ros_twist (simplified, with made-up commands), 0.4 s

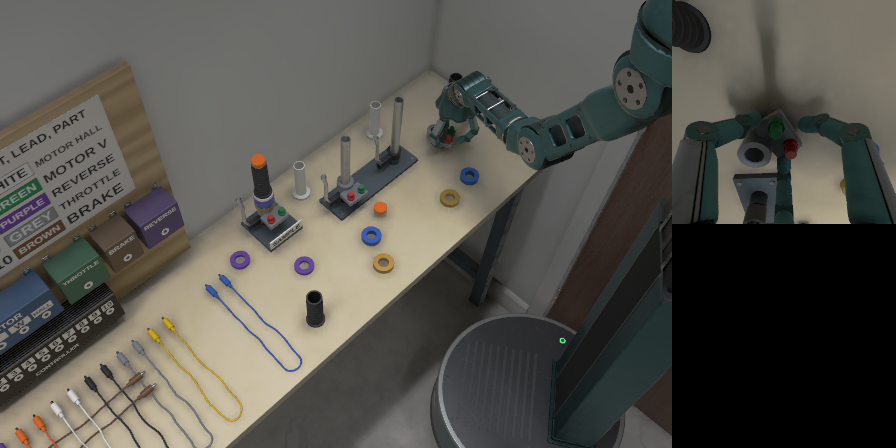R 364 -391 31, 1 0 -100, -40 91 -1, 54, tips 0 -39 152, 24 14 150, -34 20 152. Base. Camera 357 827 1338, 14 -55 -82, -97 -24 -1

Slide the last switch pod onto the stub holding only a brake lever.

twist: {linear: {x: 0.027, y: 0.044, z: 0.183}, angular: {x: -0.03, y: 0.00, z: -0.28}}
gripper: {position: 0.039}
thumb: {thumb_x: 0.000, thumb_y: 0.000, thumb_z: 0.000}
index: {index_x: 0.000, index_y: 0.000, index_z: 0.000}
middle: {middle_x: 0.000, middle_y: 0.000, middle_z: 0.000}
cmd_vel: {linear: {x: 0.000, y: 0.000}, angular: {z: 0.000}}
